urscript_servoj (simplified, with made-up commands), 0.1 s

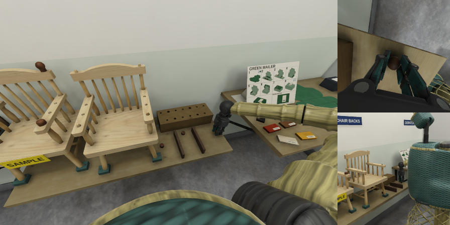R joints 129 88 25 111 82 67 -57, 528 -601 36, -1 0 -100, -99 17 1, 29. Torso joints 545. Base. Head -24 43. Camera 126 -35 779, 67 -29 -68, -40 -92 0
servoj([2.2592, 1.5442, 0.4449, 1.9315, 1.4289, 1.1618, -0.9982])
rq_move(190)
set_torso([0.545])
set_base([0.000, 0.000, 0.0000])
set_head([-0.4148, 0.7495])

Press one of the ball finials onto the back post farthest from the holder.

servoj([2.2954, 1.5795, 0.4738, 1.9518, 1.4250, 1.2334, -1.0048])
rq_move(255)
set_base([0.000, 0.000, -0.0003])
set_head([-0.4133, 0.7494])
